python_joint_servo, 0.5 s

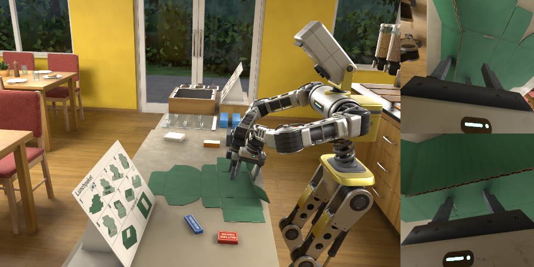R joints 64 28 -88 94 58 -79 69, 452 -88 16, 16 0 -99, 0 100 0, 70. L joints 84 26 -104 110 66 -75 -2, 409 60 79, 22 0 -98, 98 -1 22, 70. Torso joints 416. Base. Camera 639 1404 762, -2 -94 -34, -100 1 3
right.servo_j([1.113, 0.487, -1.529, 1.646, 1.005, -1.374, 1.207])
right.gripper.move(0.070)
left.servo_j([1.460, 0.460, -1.816, 1.919, 1.144, -1.316, -0.028])
left.gripper.move(0.070)
torso.move(0.416)
base.move(0.000, 0.000, 0.000)

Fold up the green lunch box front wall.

right.servo_j([1.109, 0.488, -1.532, 1.644, 1.005, -1.369, 1.203])
left.servo_j([1.457, 0.471, -1.801, 1.974, 1.196, -1.349, -0.006])
